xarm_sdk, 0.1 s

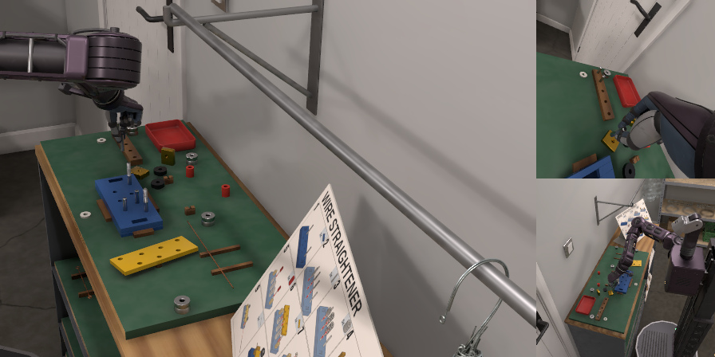R 433 -33 115, 1 1 -100, 80 59 1, 0, tips 12 30 104, 15 45 105, 5 37 54, -8 33 49, -18 34 44. Base. Camera -47 -1505 841, 44 76 -47, 87 -48 3
arm.set_servo_cartesian([433.3, -33.3, 115.2, 179.4, -0.1, 126.5])
arm.set_gripper_position(0)
arm.move_thumb(12.5, 30.4, 103.8)
arm.move_index(14.6, 45.4, 105.2)
arm.move_middle(5.1, 36.8, 54.4)
arm.move_ring(-7.9, 33.2, 49.1)
arm.move_little(-17.6, 33.6, 44.0)
base.move(0.0, 0.0, 0.0)

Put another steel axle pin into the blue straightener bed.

arm.set_servo_cartesian([406.6, -97.8, 112.9, 180.1, -0.1, 116.6])
arm.move_thumb(13.7, 40.4, 100.5)
arm.move_index(16.0, 33.7, 100.3)
arm.move_middle(5.0, 37.7, 52.9)
arm.move_ring(-8.0, 33.7, 48.5)
arm.move_little(-17.3, 34.0, 42.8)
base.move(0.1, 0.0, 0.0)
